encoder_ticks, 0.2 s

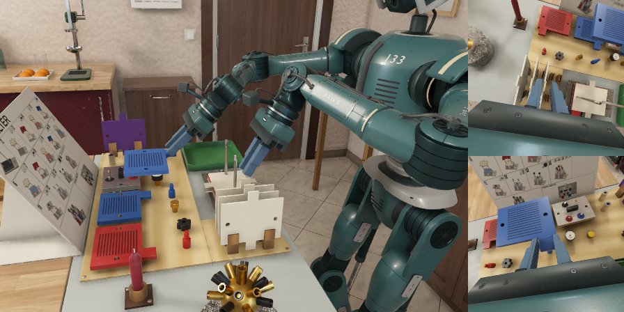R joints 82 21 -86 86 40 -72 -109, 638 -56 140, 71 2 -70, 1 -100 -1, 29. L joints 84 44 -79 117 61 -90 72, 495 151 172, 50 1 -87, 1 -100 0, 18. Torso joints 468. Base. Camera 697 840 522, -22 -88 -41, -97 23 2
2977,2289,1072,3030,2503,1231,809,29,3009,2544,1153,3385,2744,1026,2867,18,468,0,0,2048

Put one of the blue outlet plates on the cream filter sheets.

3000,2359,1058,3221,2502,1142,897,0,3014,2543,1156,3384,2749,1022,2866,18,464,0,0,2048
